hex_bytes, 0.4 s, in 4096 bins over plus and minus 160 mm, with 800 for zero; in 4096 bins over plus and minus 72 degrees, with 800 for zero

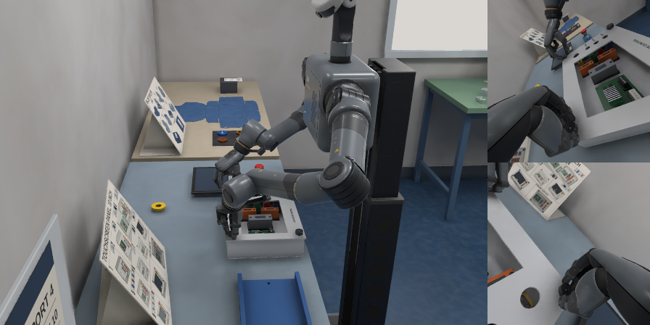R -54 836 1657, 0 100 0, -93 0 -36, 16, tips 16 29 124, 25 63 125, 6 61 124, -13 42 57. L -31 836 1346, 1 100 -1, 34 -2 -94, 16, tips 17 -29 123, 25 -63 124, 6 -61 124, -13 -42 57. Base. Camera 928, 0 41 91, 100 -1 0

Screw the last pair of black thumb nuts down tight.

8017F37FB7FF7FFD04FC87FC7E780280C8117FB8008008007FE80D7F38127ED8007F57F7D0AFC4800800800800800800800800800800800800800800800
